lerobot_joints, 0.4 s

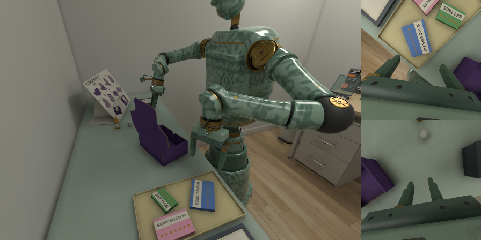R joints 79 42 -85 119 93 -105 111, 450 -159 937, 26 -1 -96, -2 -100 0, 35. L joints 31 71 -33 125 102 -113 112, 379 366 926, 9 7 -99, 52 -86 -1, 99. Torso joints 342. Base. Camera 616 762 1314, -30 -83 -46, -94 35 -1
{"right_j1.pos": 78.5, "right_j2.pos": 42.5, "right_j3.pos": -85.3, "right_j4.pos": 119.5, "right_j5.pos": 92.8, "right_j6.pos": -105.0, "right_j7.pos": 111.0, "right_grip.pos": 32, "left_j1.pos": 30.8, "left_j2.pos": 70.5, "left_j3.pos": -33.3, "left_j4.pos": 124.9, "left_j5.pos": 101.8, "left_j6.pos": -113.4, "left_j7.pos": 111.8, "left_grip.pos": 90, "t1.pos": 342.0, "forward.pos": 0.0, "left.pos": 0.0, "turn_left.pos": 0.0}

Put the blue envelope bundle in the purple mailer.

{"right_j1.pos": 78.5, "right_j2.pos": 42.4, "right_j3.pos": -85.4, "right_j4.pos": 119.4, "right_j5.pos": 92.7, "right_j6.pos": -105.1, "right_j7.pos": 111.1, "right_grip.pos": 32, "left_j1.pos": 32.3, "left_j2.pos": 67.1, "left_j3.pos": -35.7, "left_j4.pos": 118.1, "left_j5.pos": 97.3, "left_j6.pos": -116.2, "left_j7.pos": 135.1, "left_grip.pos": 90, "t1.pos": 342.5, "forward.pos": 0.0, "left.pos": 0.2, "turn_left.pos": 0.0}
